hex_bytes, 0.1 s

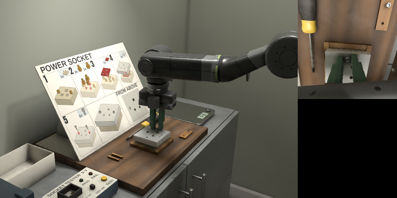R 32 471 976, 0 100 0, 93 0 -38, 15. Camera 550, 0 36 93, 100 -1 0

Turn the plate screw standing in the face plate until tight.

8048008017FE802533DD8
